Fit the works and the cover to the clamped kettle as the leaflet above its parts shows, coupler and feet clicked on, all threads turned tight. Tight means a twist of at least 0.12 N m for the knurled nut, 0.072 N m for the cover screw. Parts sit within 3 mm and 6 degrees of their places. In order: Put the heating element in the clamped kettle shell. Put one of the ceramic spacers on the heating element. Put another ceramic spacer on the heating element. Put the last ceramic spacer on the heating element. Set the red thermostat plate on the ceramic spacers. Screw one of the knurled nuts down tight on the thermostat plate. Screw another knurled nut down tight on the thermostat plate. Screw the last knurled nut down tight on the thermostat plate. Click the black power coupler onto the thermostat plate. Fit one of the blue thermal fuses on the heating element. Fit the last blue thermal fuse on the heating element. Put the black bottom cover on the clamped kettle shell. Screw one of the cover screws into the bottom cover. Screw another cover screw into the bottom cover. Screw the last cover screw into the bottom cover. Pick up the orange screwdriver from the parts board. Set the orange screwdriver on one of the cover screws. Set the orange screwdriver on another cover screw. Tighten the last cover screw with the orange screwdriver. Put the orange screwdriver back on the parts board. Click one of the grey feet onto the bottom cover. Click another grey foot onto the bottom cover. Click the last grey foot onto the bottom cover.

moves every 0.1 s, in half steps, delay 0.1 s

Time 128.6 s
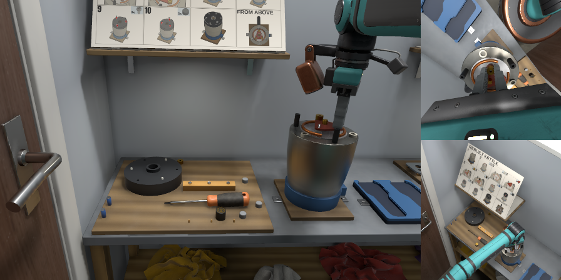C524 R576561407500600500444500417016

R500498497500636500500
R500498497500634500500
R499498497500634500500
R499498498500634500500
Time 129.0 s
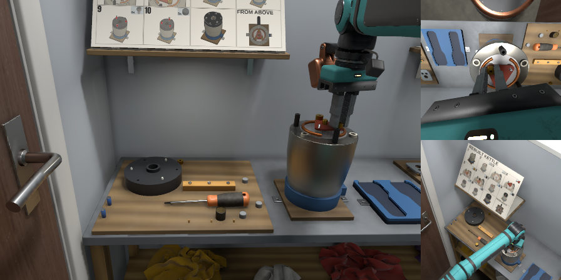C524 R577561407500600500402500481016

R498498498500636500500
R498498498500636500500
R497498497500636500500
R498498496500634500500
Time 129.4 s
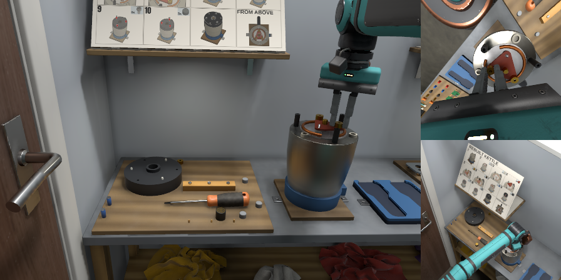C524 R577561407500600500417500556016

R497498497500634500500
R497498497500634500500
R496498498500636500500
R496498499500636500500
